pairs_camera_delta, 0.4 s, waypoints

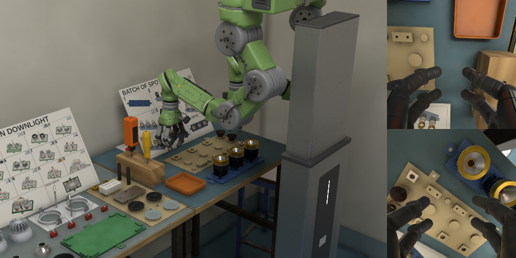R 164 -18 2217, -1 92 38, -3 38 -92, 58, tips 19 -37 146, 18 37 146, -18 37 147, -18 -37 146. L -85 59 2100, -1 92 39, -66 29 -69, 28, tips 18 22 147, 18 -22 146, -18 -22 146, -18 22 147. Base. Camera 995, 0 -92 -39

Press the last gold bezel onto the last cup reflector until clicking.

R: position x=-1 y=-38 z=+70 rotation rx=+0.5 ry=+4.4 rz=+1.5 grip=+1 thumb thumb_x=+0 thumb_y=-1 thumb_z=+0 index index_x=+0 index_y=+0 index_z=+0 middle middle_x=+0 middle_y=+0 middle_z=+0 ring ring_x=+0 ring_y=-1 ring_z=+0 | L: position x=+0 y=+0 z=+0 rotation rx=-0.1 ry=+0.0 rz=+0.0 grip=+1 thumb thumb_x=+0 thumb_y=-1 thumb_z=-1 index index_x=+0 index_y=+0 index_z=+0 middle middle_x=+0 middle_y=+0 middle_z=+0 ring ring_x=+0 ring_y=+0 ring_z=+0 | base forward=+0 left=+0 turn_left=+0.0
